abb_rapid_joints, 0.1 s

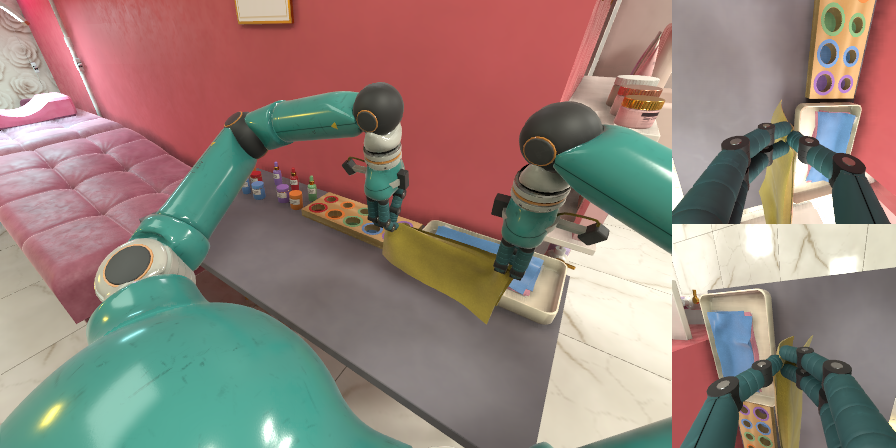R joints 136 79 -61 117 104 -103 -109, 486 -188 167, 28 0 -96, -96 1 -28, 0, tips 0 -10 146, 12 3 146, -12 3 147. L joints 143 52 -65 106 -79 103 87, 483 33 167, 28 -1 -96, 96 -1 28, 0, tips 0 12 145, 12 0 146, -12 -1 145. Torso joints 252. Base. Camera 16 -200 503, 65 52 -55, 61 -79 -2
T_ROB_R: MoveAbsJ [136.3,78.8,-61.2,116.6,103.6,-103.1,-108.6], vmax, fine, tool0;
T_ROB_R: g_MoveTo 0.0;
T_ROB_R: Set_thumb [0.0,-9.7,145.7];
T_ROB_R: Set_index [11.5,3.2,145.7];
T_ROB_R: Set_middle [-11.5,3.0,147.2];
T_ROB_L: MoveAbsJ [142.9,52.4,-65.3,106.0,-79.5,103.1,86.6], vmax, fine, tool0;
T_ROB_L: g_MoveTo 0.0;
T_ROB_L: Set_thumb [0.0,12.0,144.9];
T_ROB_L: Set_index [11.5,-0.3,146.3];
T_ROB_L: Set_middle [-11.5,-0.9,145.3];
Set_torso [251.5];
Set_base [0.0,0.0,0.0];

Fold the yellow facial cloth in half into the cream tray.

T_ROB_R: MoveAbsJ [136.4,78.6,-61.3,116.5,103.6,-103.2,-108.4], vmax, fine, tool0;
T_ROB_R: g_MoveTo 0.2;
T_ROB_R: Set_thumb [0.0,5.7,138.8];
T_ROB_R: Set_index [11.5,-5.6,141.7];
T_ROB_R: Set_middle [-11.5,-9.3,141.1];
T_ROB_L: MoveAbsJ [142.8,52.6,-65.3,106.1,-79.4,103.1,86.6], vmax, fine, tool0;
T_ROB_L: Set_thumb [0.0,0.3,139.8];
T_ROB_L: Set_index [11.5,9.3,141.4];
T_ROB_L: Set_middle [-11.5,5.9,142.2];
Set_base [0.1,-21.9,0.0];
